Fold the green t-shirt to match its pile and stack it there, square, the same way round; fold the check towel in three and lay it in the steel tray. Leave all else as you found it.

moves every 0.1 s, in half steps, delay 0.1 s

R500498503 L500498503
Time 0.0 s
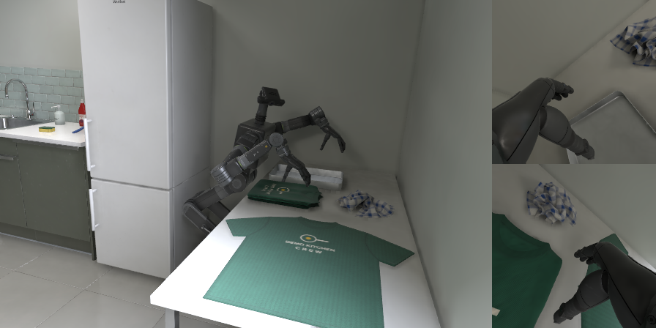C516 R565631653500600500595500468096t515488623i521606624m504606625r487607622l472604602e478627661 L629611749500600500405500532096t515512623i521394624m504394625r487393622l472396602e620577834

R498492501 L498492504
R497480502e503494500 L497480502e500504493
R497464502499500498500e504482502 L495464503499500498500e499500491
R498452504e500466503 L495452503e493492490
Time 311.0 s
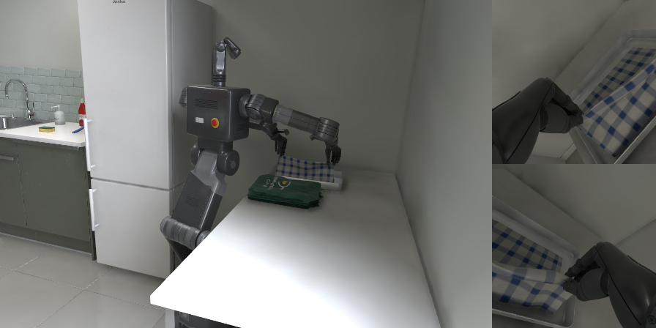C516 R625629740506599513542486590000t517535626i523550626m503550627r487547621l472549610e590565639 L559624762510599512441516421000t516461626i520449626m504453626r487453622l472451610e478576788

R507522530498496501500 L508526536500496500500e490530493
R508524531 L508528536500496500500e491524494
R508524531498498501500 L510526535500496500500
R508526531497498500500e503514539 L510530535
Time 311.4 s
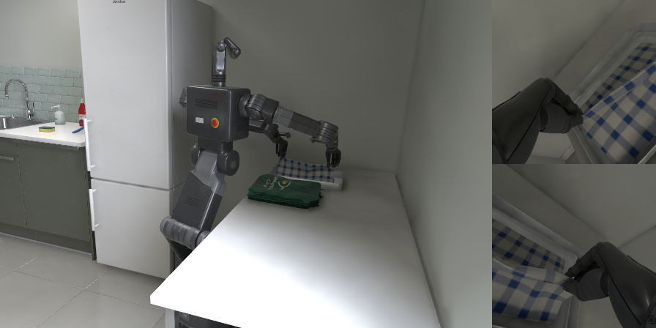C516 R627634746505599512540487591000t517535626i523550626m503550627r487547621l472549610e591569646 L561629769509599513442515420000t516461626i520449626m504453626r487453622l472451610e476580787

R507526530497498500500 L508530536498496501500
R508526531497498500500 L508530536
R507528530498498501500 L508530536499496498500
R508526531498496501500 L510530535499496498500
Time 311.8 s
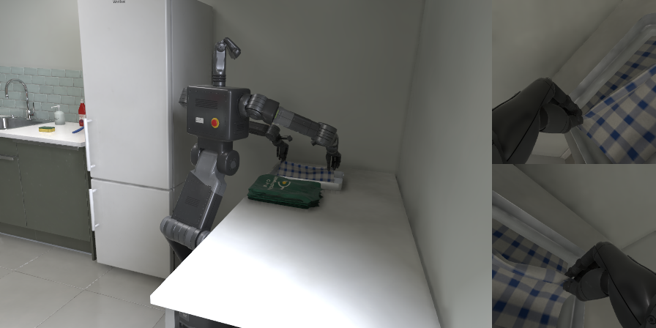C516 R629639751505599510539489591000t517535626i523550626m503550627r487547621l472549610e592573654 L563635775507599512444514418000t516461626i520449626m504453626r487453622l472451610e475582787

R507526530 L507530534
R507524530499498498500 L508530531498496501500
R507526527499498498500 L508530531
R505524528 L508528529
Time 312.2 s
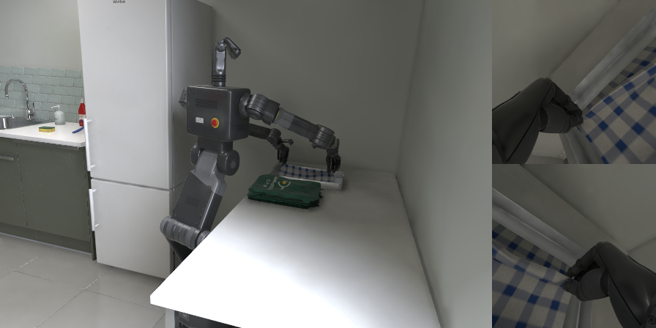C516 R631646758504600509537490592000t517535626i523550626m503550627r487547621l472549610e591577662 L566642783507599511446513417000t516461626i520449626m504453626r487453622l472451610e475584786

R505524528500496500500 L507528527500498500500
R506522525 L505528528
R506520523497498500500 L506528525500496500500e511500487
R505518521 L506524525
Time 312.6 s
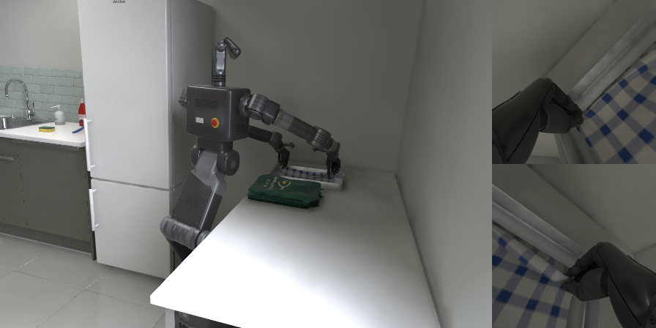C516 R633651763503600509535491593000t517535626i523550626m503550627r487547621l472549610e590580671 L568648789506599511447512416000t516461626i520449626m504453626r487453622l472451610e476586783

R504514519 L505522521499498498500
R503514518500500500500 L503522522
R502512516 L503522518500498500500
R500512514498500501500 L502518516
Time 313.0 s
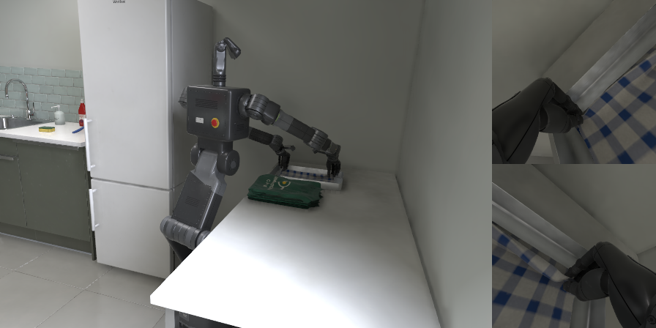C516 R634655767503600508535492593000t517535626i523550626m503550627r487547621l472549610e588583678 L569654794506599510449512415000t516461626i520449626m504453626r487453622l472451610e478586781

R500510510 L502516513
R499506508 L500512510
R498500501499500498500
hold
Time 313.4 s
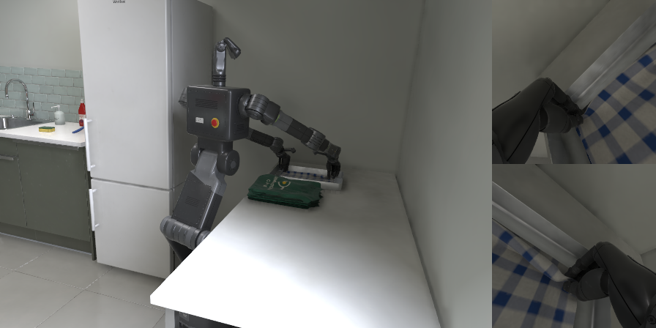C516 R635658770502600507535493593000t517535626i523550626m503550627r487547621l472549610e586584683 L570657796506599511449512415000t516461626i520449626m504453626r487453622l472451610e479587779

hold
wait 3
L500498500
hold
hold
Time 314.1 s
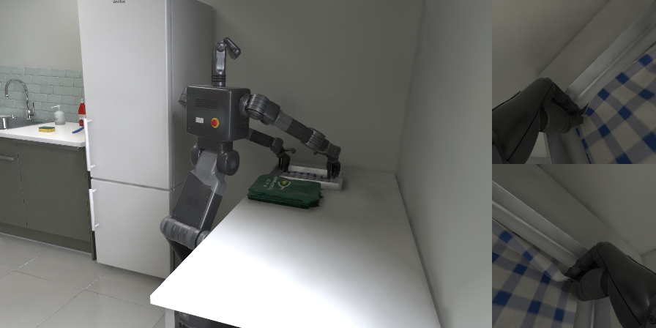C516 R635658770503600506535493593000t517535626i523550626m503550627r487547621l472549610e586584683 L570658797506599511449512415000t516461626i520449626m504453626r487453622l472451610e479587779

hold
R497498502t500522492i497490496m501493496r500501500l500501500 Lt501479492i500511496m500504497r500499500l500499500
R498498504t499511496i498500500m501503499r499510502l497509501 L498498497t500491496i501499500m500494500r499491501l497491501
R499496506t498492499i498517501m501518500r498525502l498523502 L497496495t499512499i501484501m500480501r499480502l496478502
R502494506t498479499i500528501m501525500r500529501l500530500 L495496493t499525499i500473500m500470502r499471501l500469500
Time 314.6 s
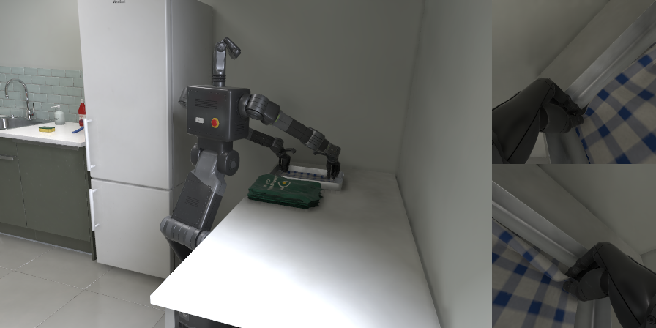C516 R635658770503600506535493593001t517535625i523551626m503551626r487549622l471551610e586584684 L571658796506599511449512415000t516461626i521449626m504452625r487451622l472449610e479587778

R500490507t498475499i499526499m501521499r501519499l501523499 L495492496t500528500i500475499m500478501r500476499
R499488508t499484500i499517498m500514499r502509498l502512498 L495490496t500518499i500483498m500486498r502486498
R499484508m500508499r501506499l502505499 L495484496t500506499m500493498r501493498l502495499
R500480510i500502499 L497482495t500501500r501495499l501498499
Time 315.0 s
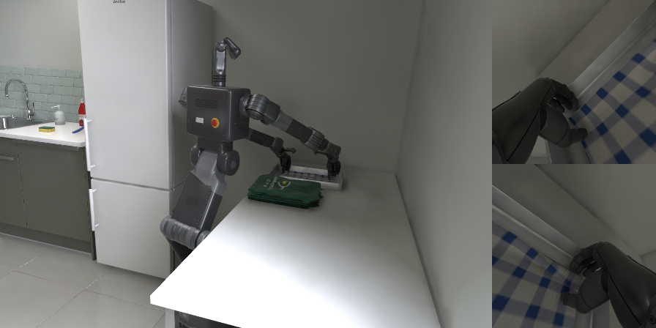C516 R635657772503600506535493593048t515514624i521579626m504576626r487576622l471580610e585584685 L570657795506599511449512415047t515486625i521422626m504424626r487423622l472419610e479587779

R499474508 L495476493
R498470504 L494472492r500499500
R497464500 L493464490r500501500
R497458495 L493460487
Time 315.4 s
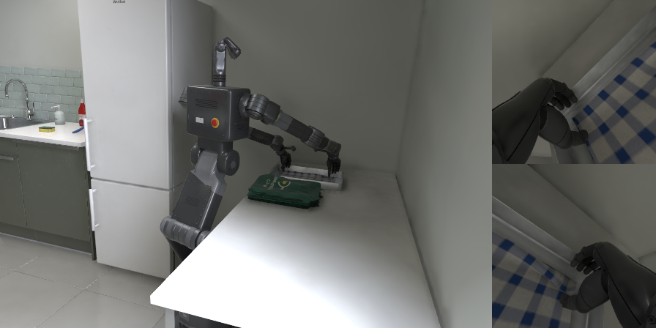C516 R636653773503600506535493593053t515513625i521580625m504580625r488581622l473582610e586582686 L570653794506599511449512415052t515487624i521419625m504420625r488418621l472417609e478586781

R495452489 L494454485e499480516
R491448484 L491450484e500478517
R489444478 L490444483e499478516
R489442474 L490442480e499480513
